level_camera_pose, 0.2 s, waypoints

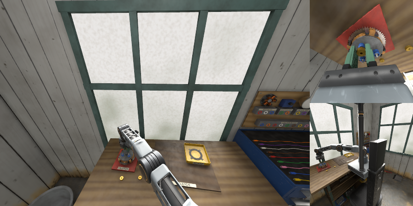R -212 675 550, -1 100 3, 86 2 -52, 23. Base. Camera 771, 0 46 89, 100 0 0
R447669388499600503586502448023 B500500500

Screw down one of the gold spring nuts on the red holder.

R447669388498600503550504413000
